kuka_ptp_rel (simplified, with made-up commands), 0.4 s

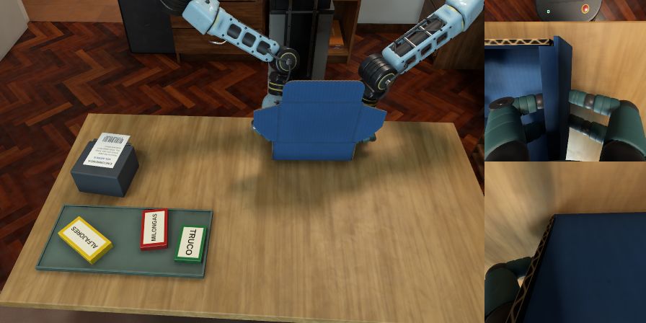R joints 83 25 -124 108 41 -67 16, 452 -104 6, 44 -10 -89, 6 99 -9, 6, tips 18 -14 108, 19 9 105, -19 9 106, -19 -13 109. L joints 82 32 -115 94 85 -53 -27, 451 92 11, 0 -17 -98, 0 98 -17, 3, tips 19 9 108, 19 -10 107, -19 -10 107, -19 9 107. Torso joints 713. Base. Camera 1279 -147 802, -69 -4 -73, -3 100 -2

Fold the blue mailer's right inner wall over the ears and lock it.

R: PTP_REL {A1 0.38, A2 1.25, A3 0.08, A4 0.81, A5 -0.30, A6 1.40, A7 -0.64}
R: GRIP(7.4)
R: SET_thumb({thumb_x 0.0, thumb_y -5.4, thumb_z 3.6})
R: SET_middle({middle_x 0.0, middle_y 2.8, middle_z 1.6})
R: SET_ring({ring_x 0.0, ring_y -6.7, ring_z 4.7})
L: PTP_REL {A1 -0.03, A2 -0.04, A3 0.00, A4 -0.07, A5 0.00, A6 0.01, A7 -0.02}
L: GRIP(0.0)
